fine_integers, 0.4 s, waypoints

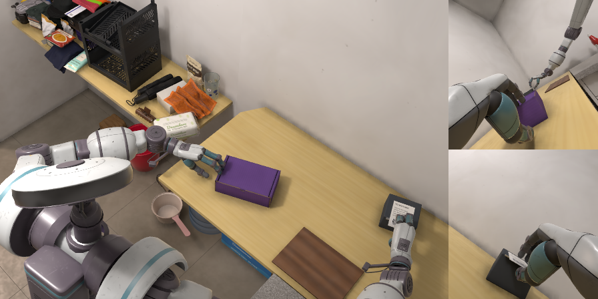R 819 -629 985, 77 16 -62, 61 12 79, 23, tips 21 36 153, 33 80 155, 9 80 155. L 645 56 954, 19 -70 -69, -18 67 -72, 60, tips 21 -18 153, 30 -98 154, 5 -98 154. Base. Camera -294 -599 2486, 53 34 -77, 57 -82 3
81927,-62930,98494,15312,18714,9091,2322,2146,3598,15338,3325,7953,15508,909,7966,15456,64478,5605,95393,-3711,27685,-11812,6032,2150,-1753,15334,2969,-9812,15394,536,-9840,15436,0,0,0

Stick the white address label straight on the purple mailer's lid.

82026,-62934,98384,15321,18726,9079,778,2159,4401,15334,3331,6910,15507,910,7148,15462,64488,5647,94339,-3781,27891,-11516,4547,2138,-1764,15333,2970,-8805,15386,536,-9155,15373,-8,5,0
